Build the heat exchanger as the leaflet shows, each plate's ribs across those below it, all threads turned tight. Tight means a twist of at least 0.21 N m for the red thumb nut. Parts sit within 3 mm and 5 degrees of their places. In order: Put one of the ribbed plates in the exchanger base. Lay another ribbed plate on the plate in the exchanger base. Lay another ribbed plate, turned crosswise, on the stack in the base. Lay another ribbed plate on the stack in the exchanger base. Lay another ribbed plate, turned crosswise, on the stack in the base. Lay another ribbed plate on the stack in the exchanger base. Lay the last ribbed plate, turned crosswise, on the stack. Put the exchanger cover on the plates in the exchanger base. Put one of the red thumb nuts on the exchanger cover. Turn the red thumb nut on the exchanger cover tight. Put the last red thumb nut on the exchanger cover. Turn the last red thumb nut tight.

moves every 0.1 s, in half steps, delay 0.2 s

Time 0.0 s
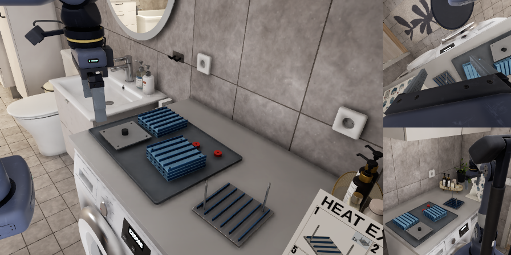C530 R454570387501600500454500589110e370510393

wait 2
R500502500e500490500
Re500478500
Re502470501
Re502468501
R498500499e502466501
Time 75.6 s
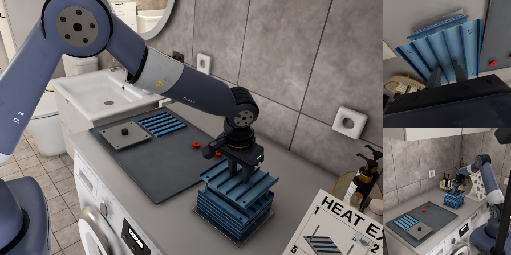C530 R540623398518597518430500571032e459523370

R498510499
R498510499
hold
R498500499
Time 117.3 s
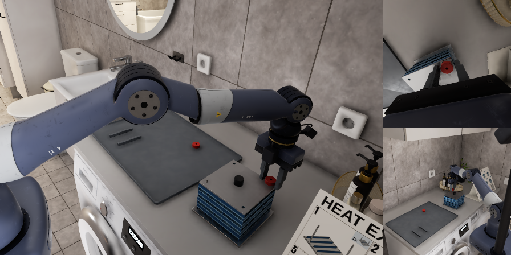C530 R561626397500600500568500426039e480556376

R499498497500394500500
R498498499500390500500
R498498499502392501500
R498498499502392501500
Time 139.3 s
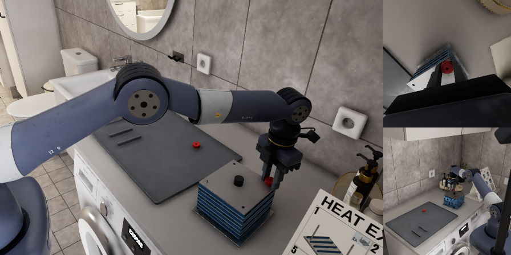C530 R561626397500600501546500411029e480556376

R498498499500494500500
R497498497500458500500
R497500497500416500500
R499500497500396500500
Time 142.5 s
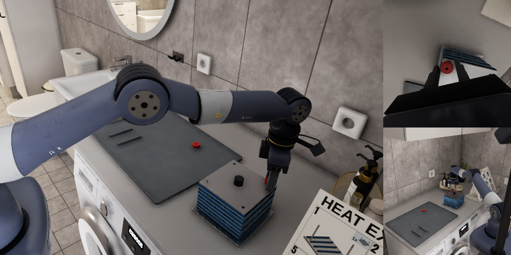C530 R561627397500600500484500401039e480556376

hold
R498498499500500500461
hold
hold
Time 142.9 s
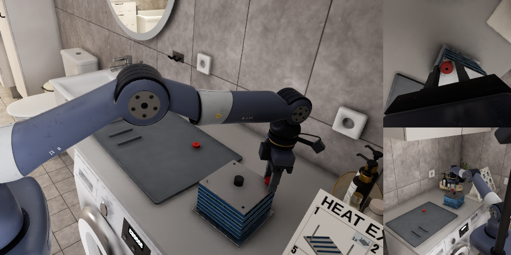C530 R561627397500600500495500400039e480557376

hold
R496498499500506500500
R496498499500542500500
R496498499500582500500
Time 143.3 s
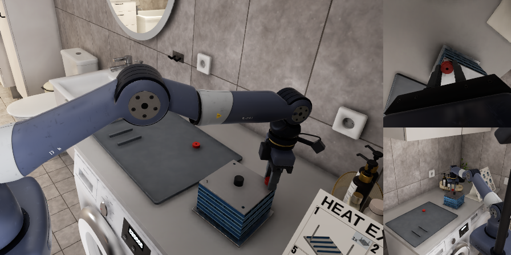C530 R561627397500600500495500400029e480557376

R496498499498602499500
R496498499498608499500
R496498499498608499500
R496498499497610501500
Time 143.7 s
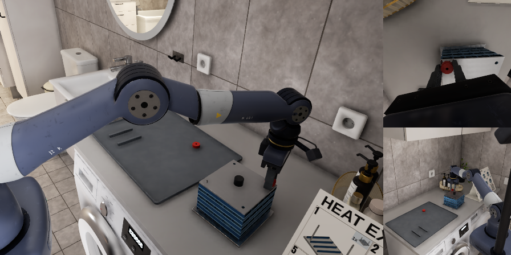C530 R561627397500600501439501421029e480556376

R496498499499608502500
R496498499499606502500
R496498499499606502500
R496498499499606502500
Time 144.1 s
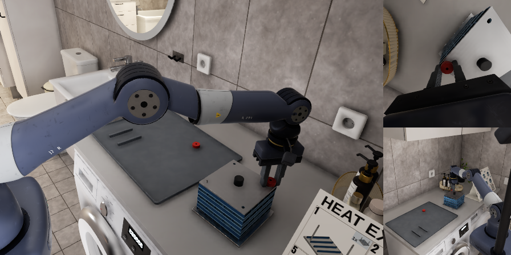C530 R561627397500600501400500490029e480556376

R496498499497608501500
R496498499499608502500
R496498499500608500500
R496498499500606500500
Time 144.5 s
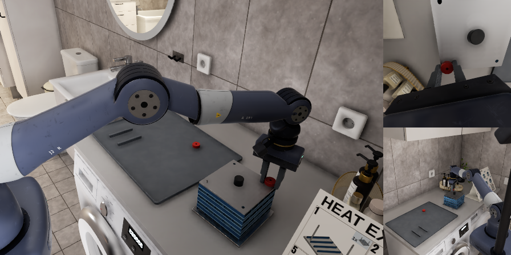C530 R561627397500600500424500565029e480556376

R496498499500608500500
R496496499498608499500
R496496499497606501500
R496496499499608502500
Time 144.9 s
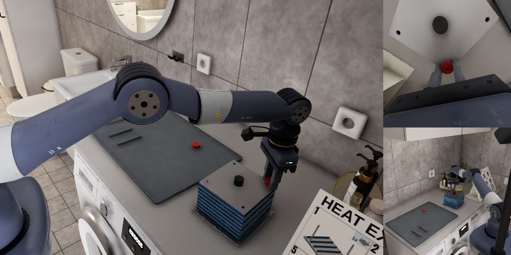C530 R561627397500600501495499600029e480556376

R496496499500606500500
R496496499498604499500
R496496499498584499500
R496496499500556500500
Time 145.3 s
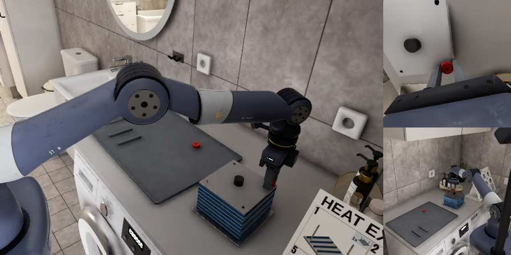C530 R561627397500600501561499580029e480556376

R496496499499546502500
R496496499499544502500
R496496499500542500500
R496496499500542500500
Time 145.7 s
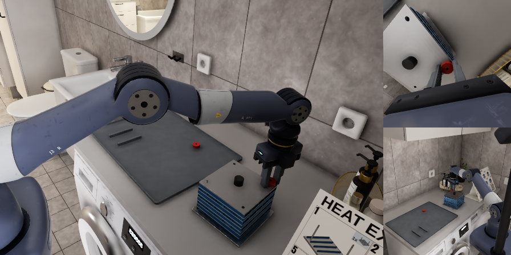C530 R561627397500600500593500537029e480556376

R496496499500542500500
R496496499500540500500
R496496499500532500500
R497496497499522502500
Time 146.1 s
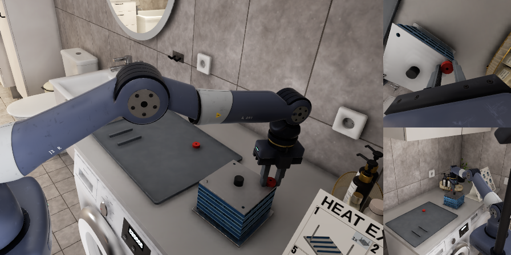C530 R561627397500600501600500507029e480556376

R497496497499516502500
R497498497498514499500
R497498497498514499500
R496498499500514500500
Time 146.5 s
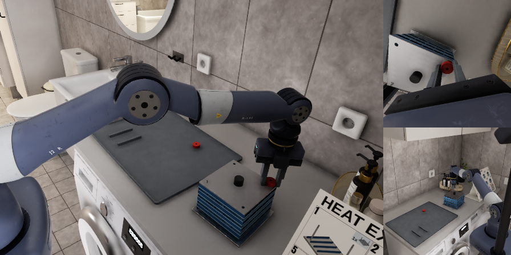C530 R561627397500600501600500491029e480556376

R496498499500510500500
hold
hold
R496498499499516502500
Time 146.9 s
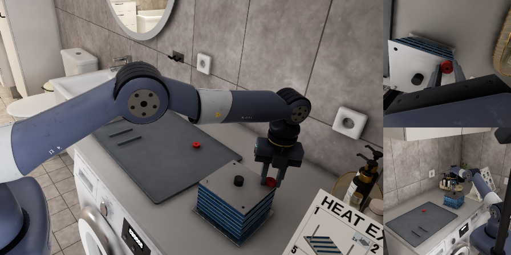C530 R561627397501600500599500484029e480556376

R496498499499532502500
R498498499500540500500
R498498499500538500500
R496498499500524500500
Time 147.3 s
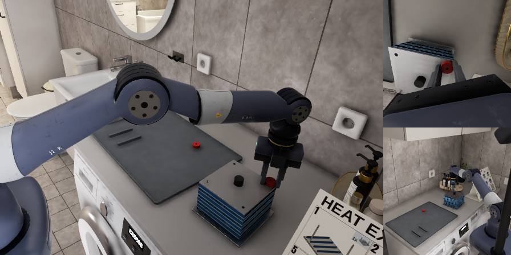C530 R561627397500600500595500469029e480556376

R496498499500510500500
hold
hold
R496498499500502500519
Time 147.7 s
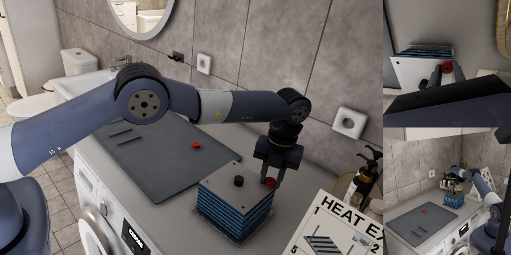C530 R561627397500600500590500456029e480556376

hold
hold
hold
hold
hold
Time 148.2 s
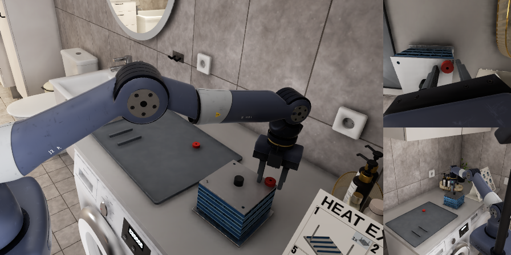C530 R561627397500600500590500456047e480556376

R498490499
R498474499
R494464506
R485468522
R471476546500496500500
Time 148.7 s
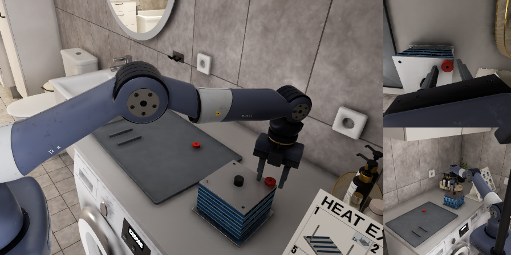C530 R561624397500600500590500456048e479555376

R460490569500488500500
R452500581500482500500
R448506586500478500500
R445508588500476500500
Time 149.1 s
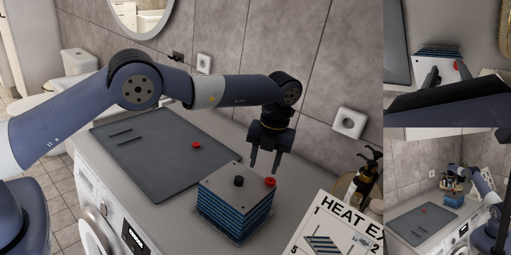C530 R555620407500600500591500459048e476550380

R449510585500476500500
R448510586502474501500
R448510586502474501500
R449512585500476500500
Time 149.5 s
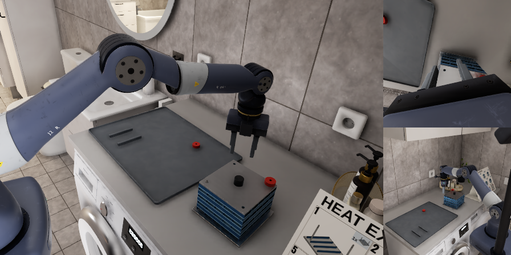C530 R546621423500600500596500473048e470546390

R449516583500476500500
R449524583500476500500
R450528581502476501500
R452536581502474501500
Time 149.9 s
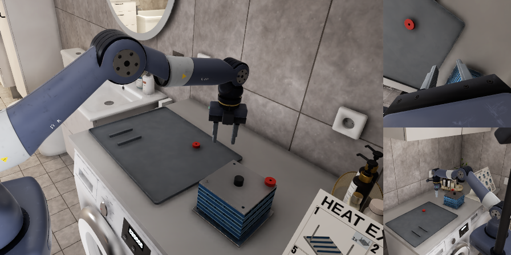C530 R533625445500600500600500495048e465546399

R453544576500474500500
R457548570500478500500
R461548563502484501500
R467542553502488501500
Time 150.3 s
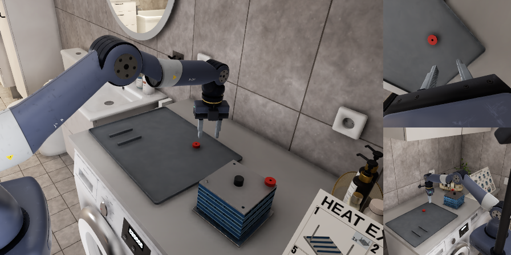C530 R522633463500600499599500514048e461553410

R476530537
R488516519501498498500
R494506506
hold
